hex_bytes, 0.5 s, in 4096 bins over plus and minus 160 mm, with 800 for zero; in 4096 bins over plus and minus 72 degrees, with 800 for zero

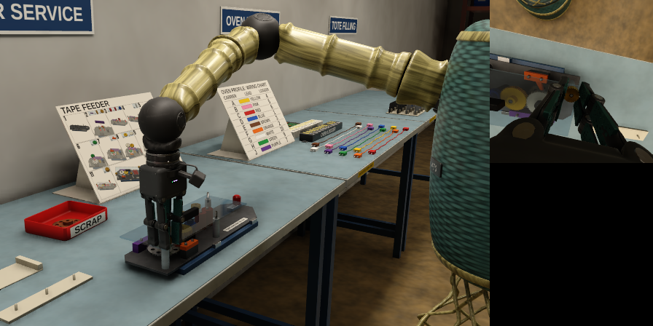R -150 398 941, 0 100 0, -57 0 -82, 22. Base. Camera 488, 0 25 97, 100 -2 0

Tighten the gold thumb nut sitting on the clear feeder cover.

8008008008008017FBB63800800800
